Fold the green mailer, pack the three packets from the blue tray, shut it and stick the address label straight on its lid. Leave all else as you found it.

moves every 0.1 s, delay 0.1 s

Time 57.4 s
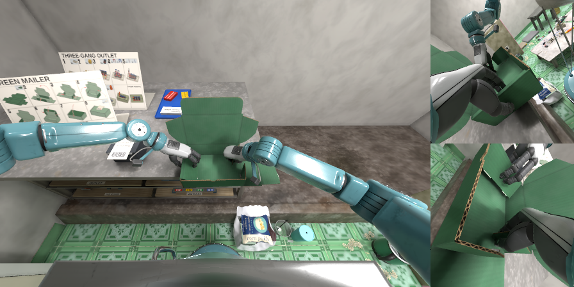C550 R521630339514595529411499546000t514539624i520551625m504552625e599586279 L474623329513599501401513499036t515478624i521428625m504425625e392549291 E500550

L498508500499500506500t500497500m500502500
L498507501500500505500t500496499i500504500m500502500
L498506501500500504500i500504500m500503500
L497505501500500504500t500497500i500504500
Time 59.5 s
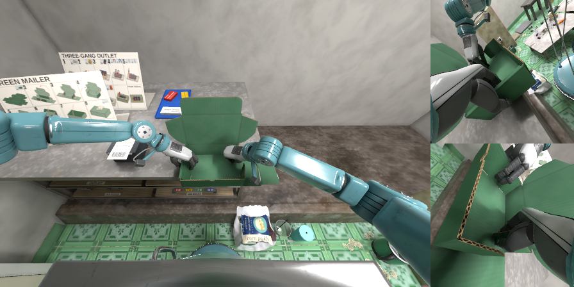C550 R521630339513595529411498547000t514540624i520551625m504552625e598586279 L471627329501600501400501498019t515468623i521434626m504434625e396544295 E500550

hold
Lt503480493i499519494m501509497
Lt503479492
Lt503478491i499520493
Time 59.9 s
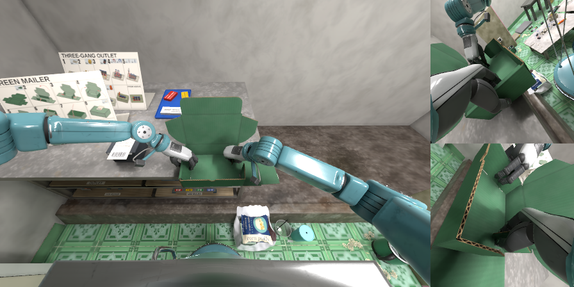C550 R521630339514595529411499546000t514540624i520551625m504552625e598586279 L471627329501600501400501498018t515467623i521434625m504434625e396544295 E500550

hold
Lt503478491i499519493m500507497
Lt504476490i499519493m500508497
hold
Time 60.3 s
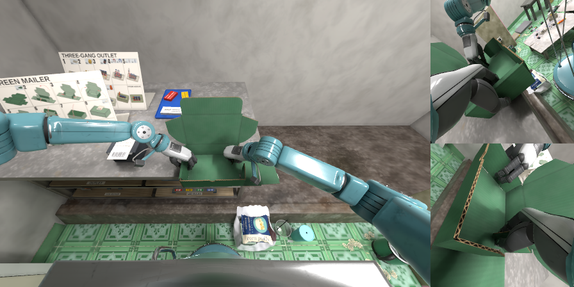C550 R521630339514595529411499547000t514540624i520551625m504552625e599586279 L470627329501600501400501498010t515464622i521439624m505438624e396544295 E500550

Lt504476490i499517494m500506499
Li500516494m500505499
Lt504477490
Li500517493m500505498
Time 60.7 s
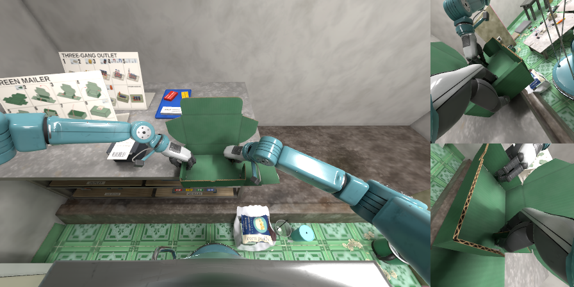C550 R521630339514595529411499547000t514540624i520551625m504552625e599586279 L470627328500600501400500498004t515461622i520443624m504442623e396544295 E500550

hold
hold
L500500501500500500500
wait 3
Lt502485494i498511496m500503499
Lt500497499i500502499m500501500
Lt500501500i500499500m500499500
L501501501t500501500i501499500m500498500
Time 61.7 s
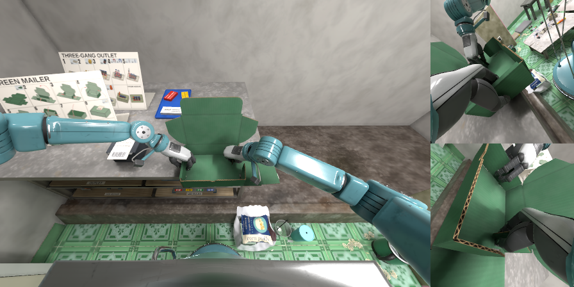C550 R521630339514595529411499547000t514540624i520551625m504552625e599586279 L470627329500600501400500498004t516462622i522442625m504442624e395544294 E500550

Lt500501500i500499500
Li500499500
L500495501
L501481501499500500500
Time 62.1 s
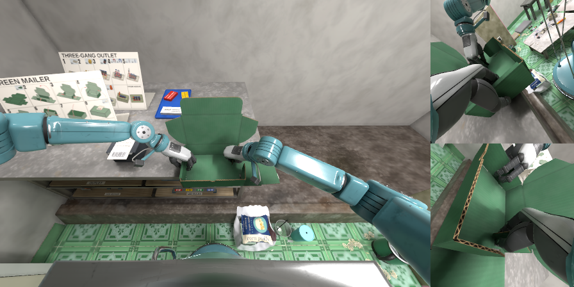C550 R521630339514595529411499547000t514540624i520551625m504552625e599586279 L470627329500600501400500498009t515464623i523440625m504440624e396544295 E500550

L501469501m500501500
L499466501t501500499
L496471501500499500500e492482494
L492480500
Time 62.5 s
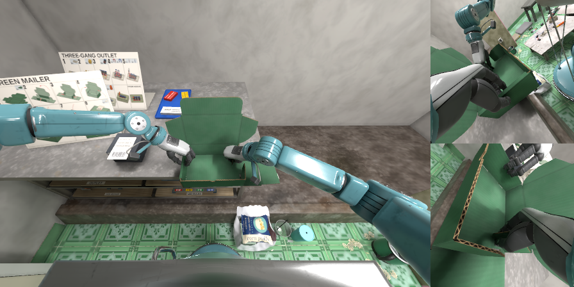C550 R521630339514595529411499547000t514540624i520551625m504552625e599586279 L470616329500600500400500498009t516464622i523440625m504440624e393539293 E500550

L491491499t500501501
L494502500t499503502i499498501m500498501
L498509501t499504502i499498500m500497501
L500512501t499504501i499498500
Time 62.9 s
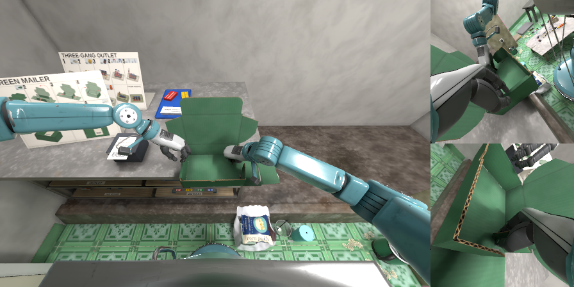C550 R521630339514595529411499547000t514540624i520551625m504552625e599586279 L467611328500600500400500497010t516465623i522439625m504440624e390536291 E500550

R503512498 L500513501
Li499496502
Li499494502m500497501
Li499493503m500496502
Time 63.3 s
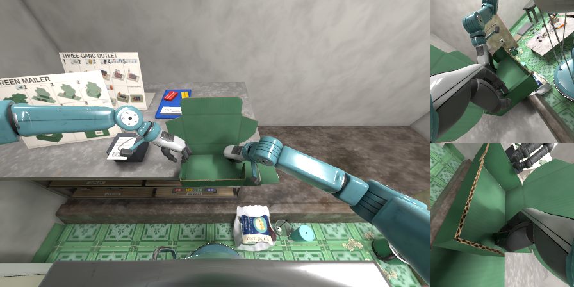C550 R521630339514595529411499547000t514540624i520551625m504552625e599586279 L467613328501600500400501497013t515469624i522441623m504440624e391537291 E500550

R503512498 Li500492503
Li500491503m500496502
L500501502500500500500i500491503m500496502
Li500491503
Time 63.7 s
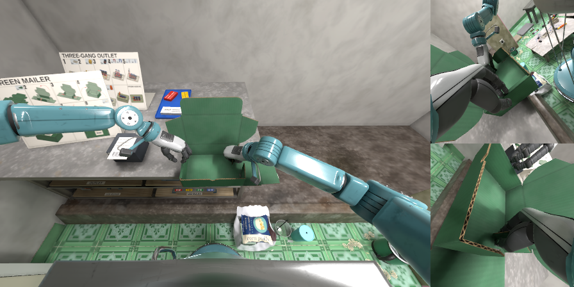C550 R521630339514595529411498547000t514540624i520551625m504552625e599586279 L467613328502600500400502497014t515469624i521441624m504438624e390537291 E500550

Li500491502
Lt500500501i500501500m500501500
Li500504499
R503511498497500499500t504527488i500483492m500491496 Lt500502500i500503498m500500499
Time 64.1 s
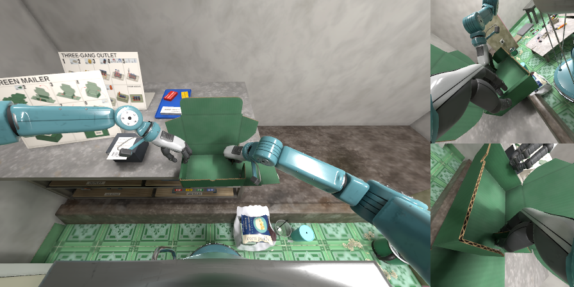C550 R521629339514595529411499547000t514540624i520551625m504552625e599586279 L467613328502600500400502497021t515469624i521431627m504435626e390537291 E500550

R505505499492497501500t502512496i500493497m500496498 Lt500508500i500496499m500493499
R506498501486492504500t500499500i501500500m501500500 Lt500513500i500489500m500488499
R510494501488483504500i501501500m500501500 L500496501500500501500t500517500i500484500m500483500
R512492499494475503500t500498500i500501500m500502500 L500490501t500519500i500482500m500482500
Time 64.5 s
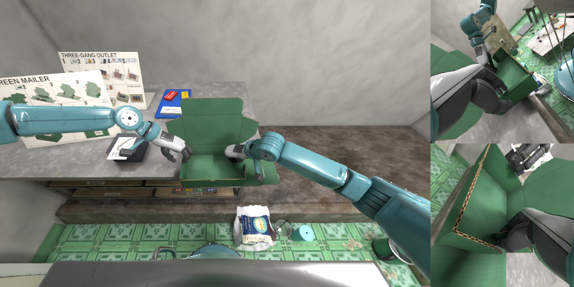C550 R522629338510597520409501542000t514539624i520552625m504553625e600583281 L467613328502600500400502497030t515475624i521430626m504430625e390537290 E500550

R513491498498471501500t500499500i499502500m500502500 L508489500502500501500t500515500i500485500m500486500
R512488498500472500500t500497500i500505500m500505500 L519492500504500500500t500510500i500491500
R510480499500478500500t501491500i500511500m500510500 L528495501506500500500e518489514
R508471500500485501500t501486500i501516500m500513500 L532499502507500500500e520487515
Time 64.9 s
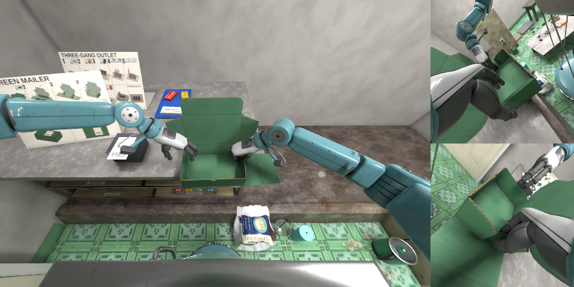C550 R527625337501599517400500505004t514536624i519554625m504555625e604575284 L471609328501600503400501497067t515494624i521412626m504412625e392534292 E500550

R511465499498493505500t501482500i501519500m500514500 L533501501507500500500e525488517
R516465497496499511500t501481500i501519500m500515500 L532503501507500500500
R526475495494506518500t500488500m500515500 L526509501506500500500
R533488493493511524500t500493500 L520517501505500500500
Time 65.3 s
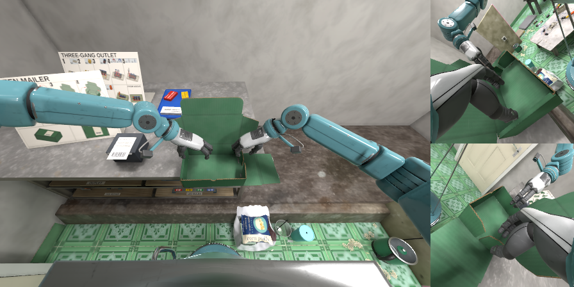C551 R531612336491599515401492492039t515518625i520574625m504571625e609570283 L484609330500599513400501497070t515496624i521411626m504411625e402529298 E500550

R536498489493514527500 L511524500
R536503487495515528500 L504527500
R530509481500516526500 L500527500e501524502
R523514475504516522500e518507443 L500525500
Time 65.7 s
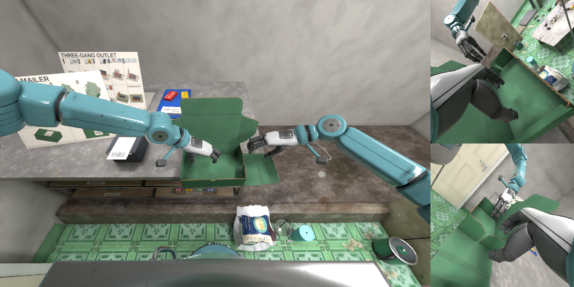C551 R542608333462592510408461508055t515512625i521581625m504582625e620573265 L490616330500599517400501497070t515496624i521411626m504411625e408532302 E500550

R517519471506516520500e511509443 L499522500
R514521470508516518500e500517442 L500518500
R512523469509516517500 L500516500
R512524466511518518500e468539430 L500514500
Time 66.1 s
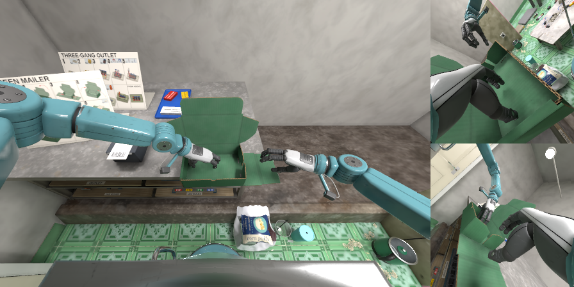C550 R551614322437572530432431524055t515511625i521581625m504582625e625577241 L490627330500599517400501497070t515496624i521411626m504411625e409540303 E500550

R513526463512520519500e444548424 L500514500
R515529460512521520500e424548429 L499511500
R514533461512521520500e414541447
R509542471510517517500e421534479 Lt501499500i500497500
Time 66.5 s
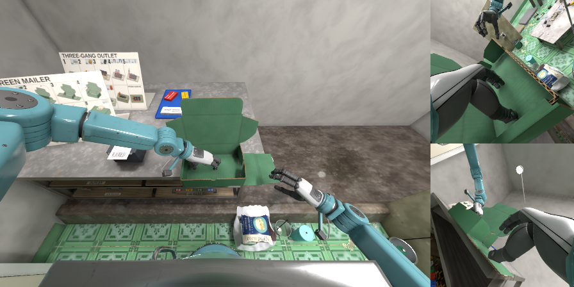C550 R557623308433546558461412526055t515511625i521581625m504582625e605595212 L491630331501598518400502497070t514497624i521413626m504411625e410542304 E500550

R503551482507511512500e440529510 Li501497500
R499556495504505507500 Li501497500
R496556504501501503500 Lt502498500
R496537507 Li501496500
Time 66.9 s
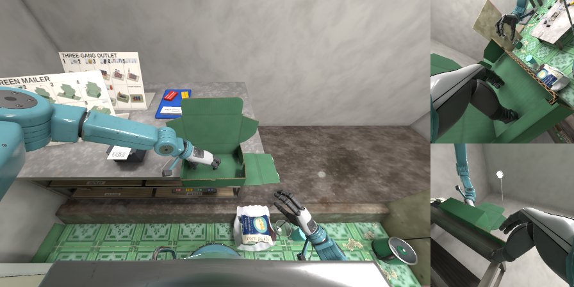C550 R561642299440526575483404520055t515511625i521581625m504582625e580607212 L491630330501598518400502497070t514497624i521412625m504411625e410542304 E500550

R497515504 Lt502498501
hold
Li500495500
hold
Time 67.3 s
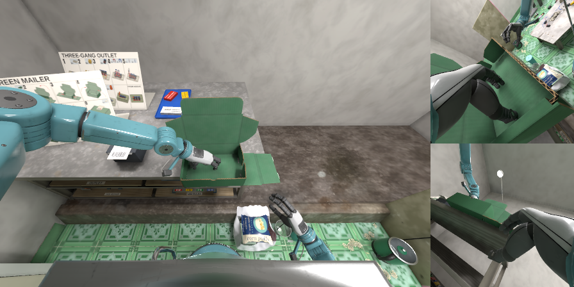C550 R560651301439526575484403520055t515511625i521581625m504582625e578610222 L490630330501598518400502497070t515496624i521412625m504411625e410542304 E500550

Lt502498500
R497500508 Lt502498500
R491497524 Li501494499
R487491533
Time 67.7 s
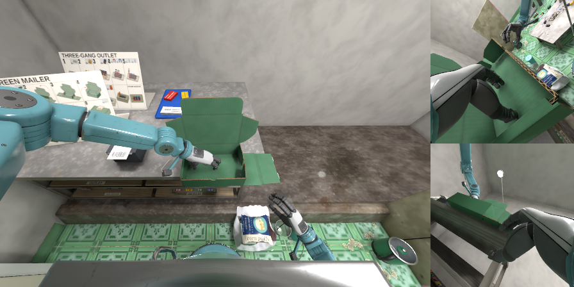C550 R560651302439526575483404520055t515511625i521581625m504582625e578610222 L490630330501598518400502497070t515496624i521412625m504411625e410542304 E500550

R489481525
R493474513e502497486 Li501496500
R495470509e504496482 Lt502497500
R494469510499498500500
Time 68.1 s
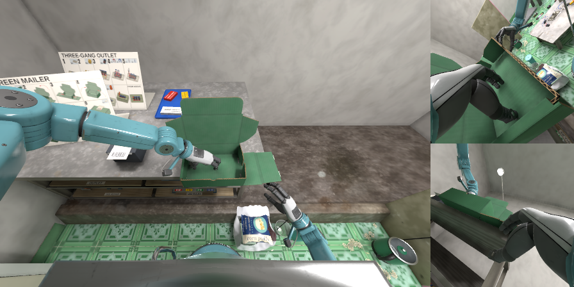C550 R555644311439527574483404520055t515511625i521581625m504582625e577610222 L490630330500598518400501497071t515496624i521410625m504411625e411542304 E500550

R491468510497495498500
R489467510496492496500 Lt502497501i500497500
R488468511495488495500
R487469513494485494500i501502500 Li500498501
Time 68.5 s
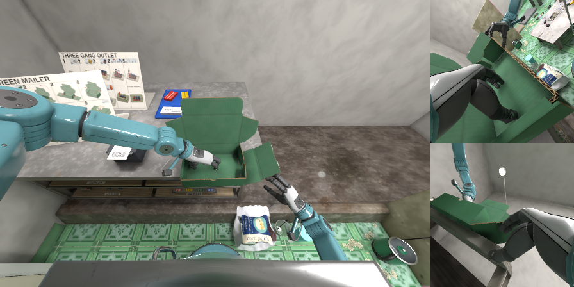C550 R552631315435531569479405523055t515511625i521580625m504582625e581608217 L490630330501598518400501497071t515496624i521410625m504411625e410542304 E500550

R486470515495484495500e533492520
R483473516497484497500i501503500e528493528
R480477518498485498500e520495534
R477480518498485497500i500504500 Lt501497500i500498500m500501500
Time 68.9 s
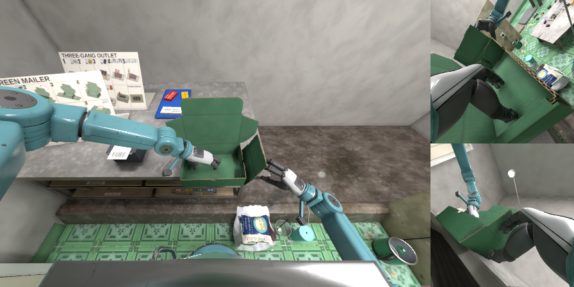C550 R545619320424540551467408523055t515511625i521580625m504582625e593605225 L490630330501598518400502497070t515496625i521410626m504411625e410542304 E500550

R475483516497484493500 Lt501493500i500502500m500502500
R476486514496483488500 Lt501489500i500505500m500504500
R477490513494482481500 Lt501488500i500506500
R478494512493481476500 Lt501490500i500505500m500501500
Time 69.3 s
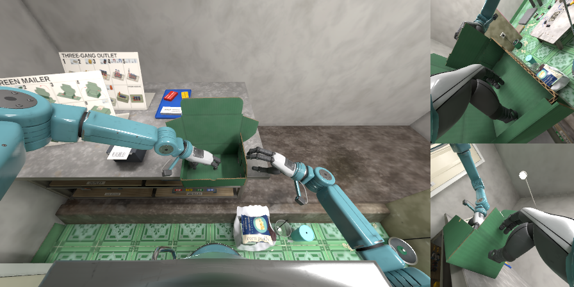C550 R535611325419550530453413518056t515511625i521582625m504582625e600602241 L490630330501598518400502497069t514496624i521410626m504412625e410542304 E500550

R479501512493482472500 Lt501493500m500499500
R481508511495484471500 Lt501496500i500503500m500498500
R484515509497487474500 Lt501498500i500502500
R488517507498490480500 Lt501500500i500501500
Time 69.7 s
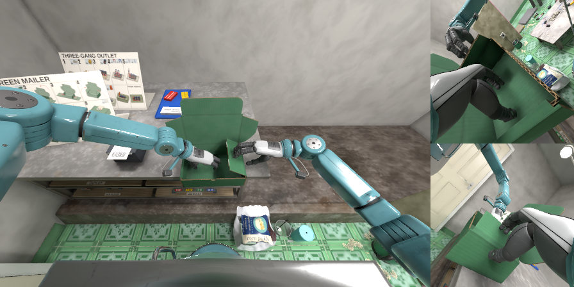C550 R527612329440579506421439508056t515511625i521583625m504582625e605591264 L491630330501598518400502497065t514492624i521412625m504413625e410542304 E500550

R494511504499495490500i500499500 Lm500499500
R498504502i500498500 Lt502501500
Lm500499500
Lt501502500i501500500
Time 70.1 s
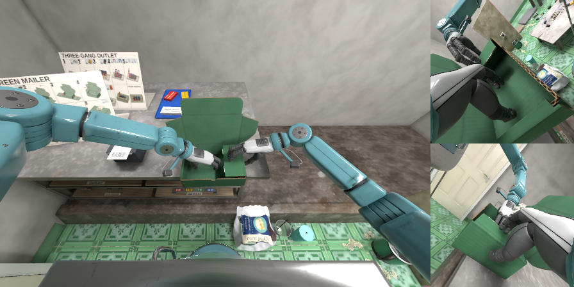C550 R524617330454589500411454501056t515511625i521583625m504582625e603588272 L491630330501598518400502497065t514492624i521411625m504412625e411542304 E500550

R499501501500499498500t500504500i500496500
R499502503500497495500i500495500 Lt501502501
R498502504500496492500t500505500i500495500
R498504504500498492500t500504500i499500500
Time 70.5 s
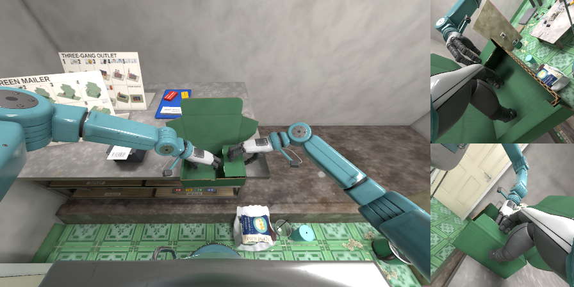C550 R524617330457590499410457499052t515514625i521580625m504582625e602587274 L491630330501598518400502497066t514493624i521412625m504412625e410542304 E500550

R499505503500500493500t500504500i500501500
R500507502500500492500t500502500i500498500m500499500
R499508501500500491500t500505499i500494500m500497500
R499509501500500489500t500505499
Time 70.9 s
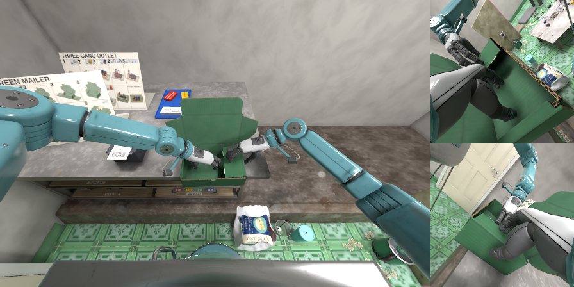C550 R524619331467595498405467497049t515517625i521580625m504582625e601586277 L491630330501598518400501497066t514492624i521412625m504412625e411542304 E500550

R500510501500500488500t500505499i500494500m500497500
R500511501500500488500t500505499i500495499m500497499 Lm500499500
R500511501500500489500i500495500m500497500
R501510501500500491500t500504500m500497500
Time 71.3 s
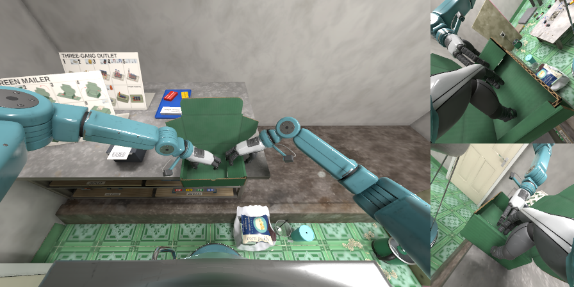C550 R525622331483599499402483497040t515522624i521574625m504579625e600584280 L491630330501598518400501497066t514492624i521412625m504411625e411542304 E500550

R502508501500500493500i500496500
R502507500500500494500t500503500m500498500
R502506501500500495500t500503500i500495499m500497500
R502506501500500496500t500503500
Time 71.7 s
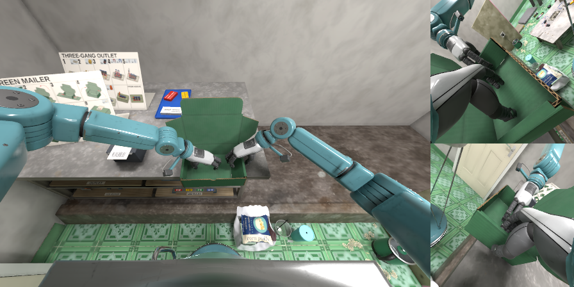C550 R526625331494600499400494497034t515525624i521572625m504576625e599583282 L491630330501598518400501497066t514492624i521412625m504411625e411542304 E500550

R502505501500500497500i500496500m500498500
R503504501500500497500t500503500i500496500m500498500
R502503501t500503500i500495500m500498500
R501502501500500499500t500505499i499494499m500497500
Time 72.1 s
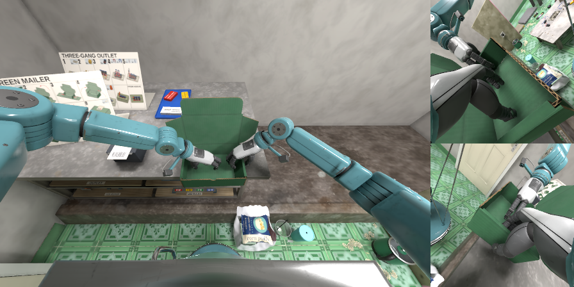C550 R527627331498600499400498497029t515528624i521570625m504573625e598582283 L491630330501598518400501497066t514492624i521411625m504411625e411542304 E500550

Rt500506499i499492499m500497500
Rt500506498i499492498m500496499
R500501501t501507498i500491498m500496499 L500501501500500500500
Rt501508498i500490498
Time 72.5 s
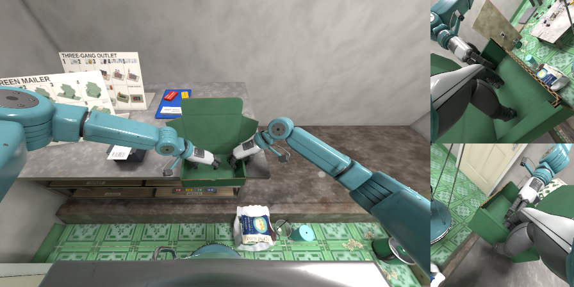C550 R527627331499600499400499497023t515531623i521568625m504570625e598582283 L491630330500598518400501497066t514492624i521411625m504411625e411542304 E500550

Rt501509497i500490498 Lt501502500
Rt501511497m500497499
Rt501513496i499489497
Rt501514496m500496499 L498504500
R501502500 L496508499
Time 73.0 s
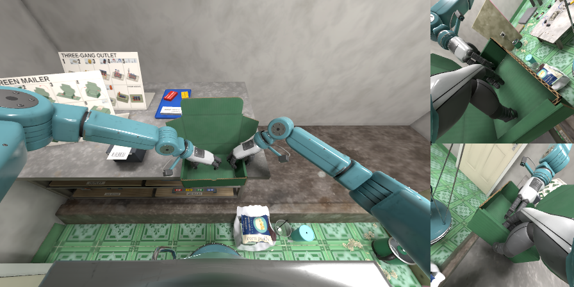C550 R527627331499600499400499497022t515531623i521567625m504568624e598582282 L491630330501598518400501497068t515494625i522411625m504411625e411542303 E500550

R502502501501500499500t502516495i500488497 L496511499
R502502501t502517495i500487497m500496499 L496511499
R503503501
R504503501t502517494i499485496m500495499
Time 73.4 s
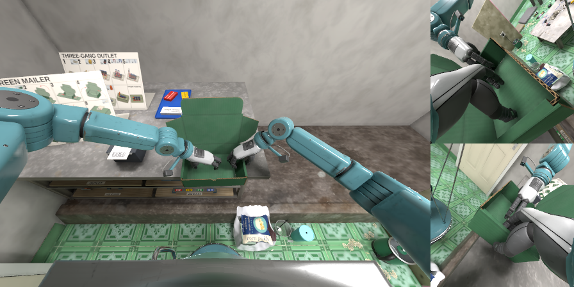C550 R527627331500600500400500497021t515532623i521567625m504568625e599582283 L491630331501598518400501497068t514494624i521411625m504411625e411543304 E500550

Rt502518494i499483495m500494498
hold
Rt503519493i500482494m500493498
hold
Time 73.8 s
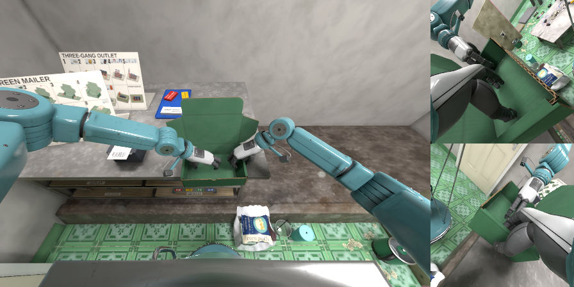C550 R528627331499600500400499497020t515533623i521568625m504568625e599582282 L491630331501598518400501497068t514493624i521410625m504411625e411543304 E500550

Rt503521492i500480494m501492498
hold
Rt503523491i499480493m501492497 L496511500499501500500
hold
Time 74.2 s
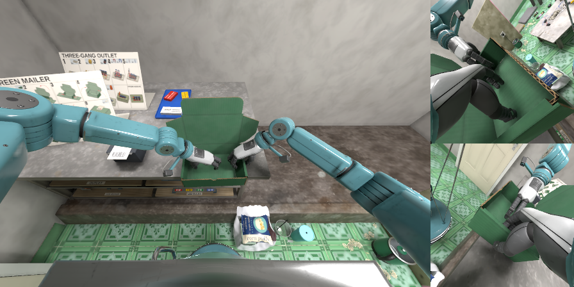C550 R528627331499600500400499497019t515533623i522567625m504568625e599582282 L491630331501598518400501497068t514493624i521410625m504411625e411543304 E500550

Rt503524490i498478493m500491497
Rt503525489i498478492
hold
L496511499499500500500
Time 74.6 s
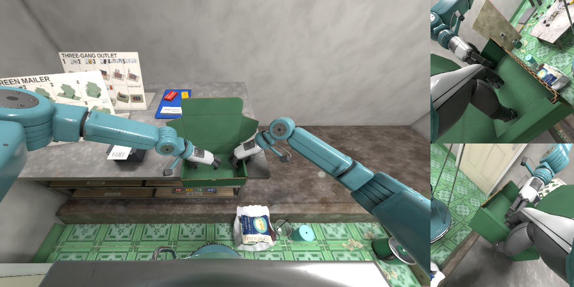C550 R528627331499600500400499498015t515535623i521565625m504566624e599582282 L491630331501598518400501498068t514493624i521410625m504411625e411542304 E500550

Rt504524489i500480493m500493498
hold
hold
Rt504522491m500496499
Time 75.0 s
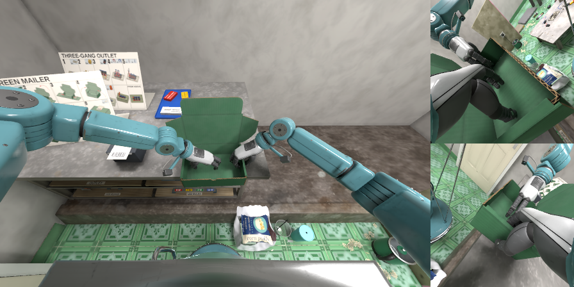C550 R529627331500600500400500498005t515539621i520558623m504560623e599582282 L491630331501598518400501497068t514494624i521411625m504411625e411542304 E500550

Ri500485494
Rt502513495i500491497m500498499
Rt500501499i500499500m500500499
Rt500499500i499501500m500501500
Rt500499500i499502500m500502500
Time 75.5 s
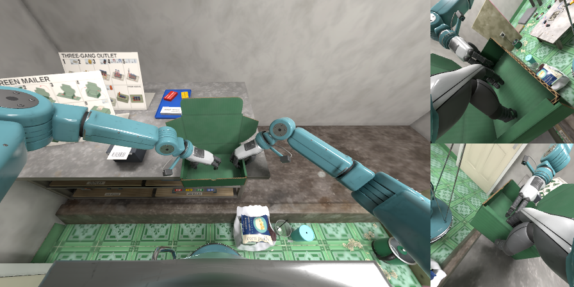C550 R529627331500600500400500498005t515539622i521558624m504560623e599582282 L491630331501598518400501497068t514494624i521411625m504411625e411542304 E500550

Rt500500499
hold
Rm500499500
Ri500499500m500499500
R500493501
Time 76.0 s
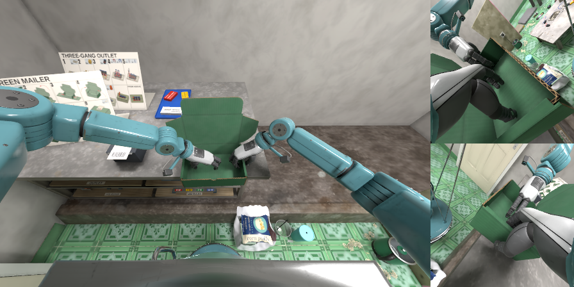C550 R528627331500600500400500497010t515536622i520560624m504561623e599582282 L491630331501598518400501497068t514494624i521411625m504411625e411542304 E500550

R500478502
R501467502500499500500
R503465501t501503500
R506472501
